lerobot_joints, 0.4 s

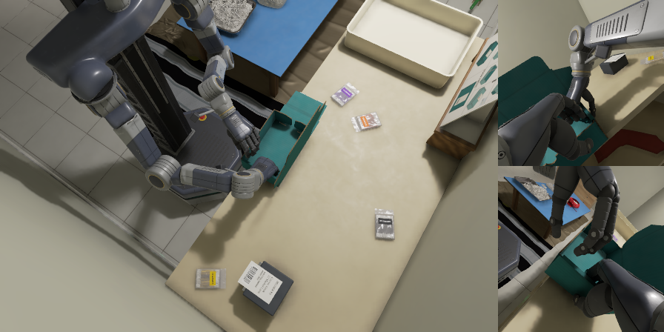R joints 16 46 -33 67 60 -95 -75, 532 -91 22, 5 1 -100, -10 99 0, 6, tips 16 38 123, 21 59 126, 4 58 125, -13 57 122, -27 57 109. L joints 4 12 -53 114 -20 -70 40, 443 -66 85, 34 -21 -92, -90 20 -38, 41, tips 15 -18 124, 21 -72 125, 4 -75 127, -13 -76 122, -28 -74 109. Torso joints 532. Base. Camera 795 -418 1194, -26 26 -93, 83 56 -7
{"right_j1.pos": 15.7, "right_j2.pos": 46.0, "right_j3.pos": -33.0, "right_j4.pos": 66.6, "right_j5.pos": 59.6, "right_j6.pos": -94.8, "right_j7.pos": -74.7, "right_grip.pos": 6, "right_thumb_x.pos": 16.0, "right_thumb_y.pos": 37.7, "right_thumb_z.pos": 123.1, "right_index_x.pos": 20.6, "right_index_y.pos": 58.7, "right_index_z.pos": 125.6, "right_middle_x.pos": 3.5, "right_middle_y.pos": 57.7, "right_middle_z.pos": 124.8, "right_ring_x.pos": -12.8, "right_ring_y.pos": 56.7, "right_ring_z.pos": 121.7, "right_little_x.pos": -27.5, "right_little_y.pos": 57.5, "right_little_z.pos": 108.9, "left_j1.pos": 4.2, "left_j2.pos": 12.4, "left_j3.pos": -53.4, "left_j4.pos": 114.4, "left_j5.pos": -20.4, "left_j6.pos": -69.5, "left_j7.pos": 39.9, "left_grip.pos": 42, "left_thumb_x.pos": 15.3, "left_thumb_y.pos": -18.2, "left_thumb_z.pos": 124.3, "left_index_x.pos": 20.9, "left_index_y.pos": -72.0, "left_index_z.pos": 125.4, "left_middle_x.pos": 3.6, "left_middle_y.pos": -75.4, "left_middle_z.pos": 126.7, "left_ring_x.pos": -12.5, "left_ring_y.pos": -75.5, "left_ring_z.pos": 121.7, "left_little_x.pos": -27.7, "left_little_y.pos": -74.3, "left_little_z.pos": 109.3, "t1.pos": 532.1, "forward.pos": 0.0, "left.pos": 0.0, "turn_left.pos": 0.0}

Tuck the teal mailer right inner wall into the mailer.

{"right_j1.pos": 15.6, "right_j2.pos": 47.7, "right_j3.pos": -32.2, "right_j4.pos": 68.4, "right_j5.pos": 60.3, "right_j6.pos": -97.1, "right_j7.pos": -71.8, "right_grip.pos": 24, "right_thumb_x.pos": 15.3, "right_thumb_y.pos": 26.9, "right_thumb_z.pos": 123.7, "right_index_x.pos": 20.3, "right_index_y.pos": 68.0, "right_index_z.pos": 125.5, "right_middle_x.pos": 3.5, "right_middle_y.pos": 67.1, "right_middle_z.pos": 124.7, "right_ring_x.pos": -12.5, "right_ring_y.pos": 68.0, "right_ring_z.pos": 121.6, "right_little_x.pos": -28.0, "right_little_y.pos": 68.8, "right_little_z.pos": 108.9, "left_j1.pos": 29.6, "left_j2.pos": -1.4, "left_j3.pos": -39.5, "left_j4.pos": 126.3, "left_j5.pos": 24.7, "left_j6.pos": -62.8, "left_j7.pos": -18.0, "left_grip.pos": 33, "left_thumb_x.pos": 15.3, "left_thumb_y.pos": -22.1, "left_thumb_z.pos": 124.3, "left_index_x.pos": 20.9, "left_index_y.pos": -69.5, "left_index_z.pos": 125.4, "left_middle_x.pos": 4.0, "left_middle_y.pos": -69.8, "left_middle_z.pos": 125.2, "left_ring_x.pos": -12.5, "left_ring_y.pos": -70.6, "left_ring_z.pos": 121.7, "left_little_x.pos": -27.7, "left_little_y.pos": -71.9, "left_little_z.pos": 109.3, "t1.pos": 532.8, "forward.pos": 0.0, "left.pos": 0.0, "turn_left.pos": 0.0}
